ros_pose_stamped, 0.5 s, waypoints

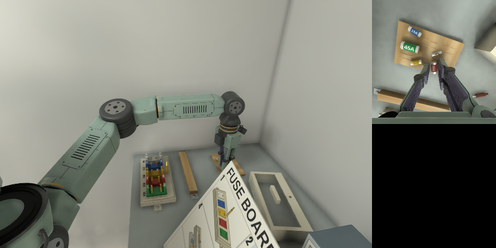R 823 74 36, 0 0 -100, -10 -99 0, 20. Base. Camera 336 -334 524, 53 71 -46, 81 -59 2
pose: {position: {x: 0.8225, y: 0.0737, z: 0.0359}, orientation: {x: -0.999, y: 0.051, z: 0.000, w: 0.000}}
gripper: {position: 0.0203}
base: {forward: 0.0000, left: 0.0000, turn_left: 0.000}

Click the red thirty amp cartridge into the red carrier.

pose: {position: {x: 0.8222, y: 0.0738, z: 0.0327}, orientation: {x: -0.999, y: 0.049, z: -0.001, w: 0.000}}
gripper: {position: 0.0003}
base: {forward: 0.0001, left: 0.0000, turn_left: 0.000}
